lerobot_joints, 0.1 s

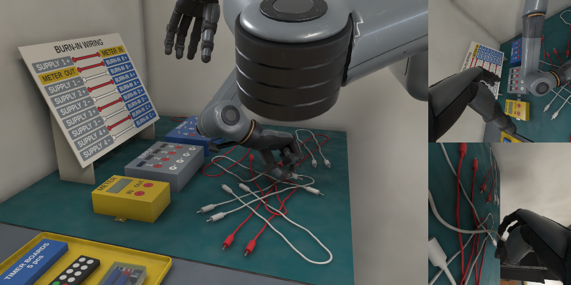R joints 69 28 -101 76 -67 103 -12, 301 -60 41, -59 17 -79, -46 -87 16, 0, tips 15 36 107, 25 57 109, 6 45 64, -13 42 57. L joints 51 56 -35 135 65 -87 21, 490 76 332, 12 18 -98, -62 78 7, 96, tips 17 13 122, 29 -106 123, 6 -107 125, -18 -107 121. Torso joints 702. Base. Camera 252 762 424, 26 -90 -35, -96 -28 0
{"right_j1.pos": 68.7, "right_j2.pos": 27.9, "right_j3.pos": -101.0, "right_j4.pos": 75.7, "right_j5.pos": -66.7, "right_j6.pos": 103.2, "right_j7.pos": -12.3, "right_grip.pos": 0, "right_thumb_x.pos": 15.5, "right_thumb_y.pos": 35.8, "right_thumb_z.pos": 107.2, "right_index_x.pos": 24.9, "right_index_y.pos": 57.2, "right_index_z.pos": 109.4, "right_middle_x.pos": 5.6, "right_middle_y.pos": 44.9, "right_middle_z.pos": 63.6, "right_ring_x.pos": -13.5, "right_ring_y.pos": 42.1, "right_ring_z.pos": 57.0, "left_j1.pos": 50.8, "left_j2.pos": 56.5, "left_j3.pos": -34.6, "left_j4.pos": 134.8, "left_j5.pos": 65.0, "left_j6.pos": -87.0, "left_j7.pos": 21.0, "left_grip.pos": 100, "left_thumb_x.pos": 16.9, "left_thumb_y.pos": 12.6, "left_thumb_z.pos": 122.0, "left_index_x.pos": 29.1, "left_index_y.pos": -106.0, "left_index_z.pos": 123.5, "left_middle_x.pos": 5.6, "left_middle_y.pos": -106.9, "left_middle_z.pos": 124.6, "left_ring_x.pos": -18.0, "left_ring_y.pos": -107.0, "left_ring_z.pos": 121.0, "t1.pos": 701.9, "forward.pos": 0.0, "left.pos": 0.0, "turn_left.pos": 0.0}

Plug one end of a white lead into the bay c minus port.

{"right_j1.pos": 72.7, "right_j2.pos": 34.6, "right_j3.pos": -101.4, "right_j4.pos": 83.1, "right_j5.pos": -71.9, "right_j6.pos": 100.1, "right_j7.pos": -9.3, "right_grip.pos": 0, "right_thumb_x.pos": 19.0, "right_thumb_y.pos": 46.5, "right_thumb_z.pos": 102.2, "right_index_x.pos": 23.9, "right_index_y.pos": 46.4, "right_index_z.pos": 103.0, "right_middle_x.pos": 5.6, "right_middle_y.pos": 45.1, "right_middle_z.pos": 63.3, "right_ring_x.pos": -13.4, "right_ring_y.pos": 42.3, "right_ring_z.pos": 57.0, "left_j1.pos": 50.8, "left_j2.pos": 56.5, "left_j3.pos": -34.6, "left_j4.pos": 134.9, "left_j5.pos": 65.0, "left_j6.pos": -87.0, "left_j7.pos": 21.1, "left_grip.pos": 100, "left_thumb_x.pos": 16.9, "left_thumb_y.pos": 12.6, "left_thumb_z.pos": 122.0, "left_index_x.pos": 29.1, "left_index_y.pos": -106.0, "left_index_z.pos": 123.5, "left_middle_x.pos": 5.6, "left_middle_y.pos": -106.9, "left_middle_z.pos": 124.6, "left_ring_x.pos": -18.0, "left_ring_y.pos": -107.0, "left_ring_z.pos": 121.0, "t1.pos": 701.9, "forward.pos": 0.0, "left.pos": 0.0, "turn_left.pos": 0.0}
